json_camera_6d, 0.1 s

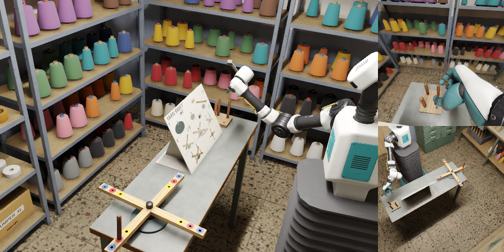R 225 -196 1897, -49 52 70, 59 -39 71, 20, tips 15 22 124, 16 71 125, 6 43 74, -10 40 66, -22 39 59. Base. Camera 1044, 6 -85 -52
{"arm": {"position": [0.225, -0.196, 1.897], "rotation": [-0.641, -0.759, 0.116, 0.591, -0.391, 0.706], "gripper": 0.020, "thumb": [0.015, 0.022, 0.124], "index": [0.016, 0.071, 0.125], "middle": [0.006, 0.043, 0.074], "ring": [-0.010, 0.040, 0.066], "little": [-0.022, 0.039, 0.059]}, "base": [0.000, 0.000, 0.000]}

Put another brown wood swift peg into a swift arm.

{"arm": {"position": [0.241, -0.168, 1.935], "rotation": [-0.603, -0.782, 0.157, 0.647, -0.365, 0.669], "gripper": 0.020, "thumb": [0.015, 0.022, 0.124], "index": [0.016, 0.071, 0.125], "middle": [0.006, 0.044, 0.074], "ring": [-0.010, 0.040, 0.066], "little": [-0.021, 0.039, 0.059]}, "base": [0.000, 0.000, 0.000]}
